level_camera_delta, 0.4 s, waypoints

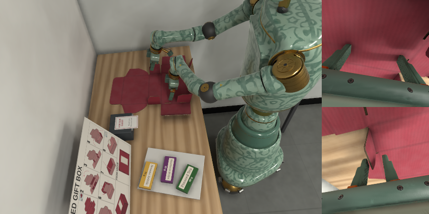R -136 1032 1141, -27 96 2, 0 2 -100, 30. L -33 1082 981, -22 98 0, 0 0 -100, 100. Base. Camera 1099, -6 78 62, 100 8 0

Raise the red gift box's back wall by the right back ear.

R499501501500500500496 L501508500500500499501 B500500500
